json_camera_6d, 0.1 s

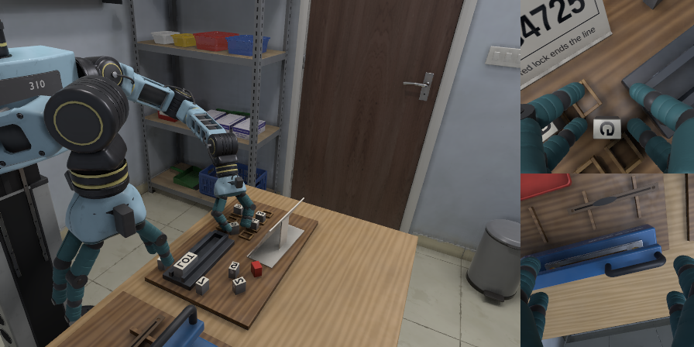R -189 133 469, -6 89 46, 66 -31 68, 112, tips 19 -66 131, 19 66 131, -19 66 131, -19 -66 131. L -67 140 976, 16 99 -1, -91 15 -40, 38, tips 19 27 131, 19 -27 131, -19 -27 131, -19 27 131. Base. Camera 623, 5 -89 -46
{"right": {"position": [-0.189, 0.133, 0.469], "rotation": [-0.747, -0.340, 0.572, 0.663, -0.308, 0.682], "gripper": 0.112, "thumb": [0.019, -0.066, 0.131], "index": [0.019, 0.066, 0.131], "middle": [-0.019, 0.066, 0.131], "ring": [-0.019, -0.066, 0.131]}, "left": {"position": [-0.067, 0.140, 0.976], "rotation": [0.390, -0.073, -0.918, -0.906, 0.147, -0.396], "gripper": 0.038, "thumb": [0.019, 0.027, 0.131], "index": [0.019, -0.027, 0.131], "middle": [-0.019, -0.027, 0.131], "ring": [-0.019, 0.027, 0.131]}, "base": [0.000, 0.000, 0.000]}

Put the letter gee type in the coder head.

{"right": {"position": [-0.189, 0.133, 0.469], "rotation": [-0.747, -0.340, 0.572, 0.663, -0.308, 0.682], "gripper": 0.112, "thumb": [0.019, -0.066, 0.131], "index": [0.019, 0.066, 0.131], "middle": [-0.019, 0.066, 0.131], "ring": [-0.019, -0.066, 0.131]}, "left": {"position": [-0.067, 0.139, 0.976], "rotation": [0.390, -0.071, -0.918, -0.906, 0.146, -0.397], "gripper": 0.033, "thumb": [0.019, 0.021, 0.131], "index": [0.019, -0.021, 0.131], "middle": [-0.019, -0.021, 0.131], "ring": [-0.019, 0.021, 0.131]}, "base": [0.000, 0.000, 0.000]}
